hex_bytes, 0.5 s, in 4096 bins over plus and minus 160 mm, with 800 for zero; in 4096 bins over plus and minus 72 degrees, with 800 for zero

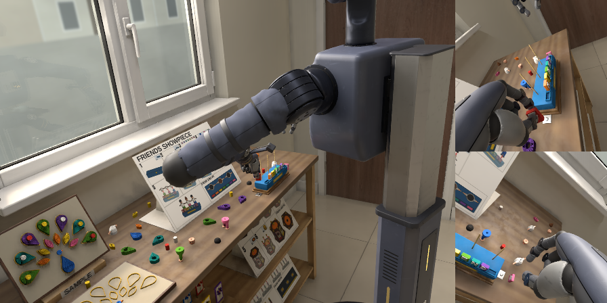R 215 499 1443, 0 100 0, -79 0 61, 0, tips 16 45 122, 21 76 125, 6 36 72, -9 33 68, -20 34 62. L 48 596 1230, 13 98 14, -14 16 -98, 0, tips 18 -53 119, 21 -69 126, 5 -36 72, -9 -33 68, -19 -33 63. Base. Camera 1443, -4 36 93, 99 10 0

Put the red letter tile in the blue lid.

800800800800800800FFF8008008008008008008008008008008008008008008009615C18168F3789441FFF800800800800800800800800800800800800800800800800800800
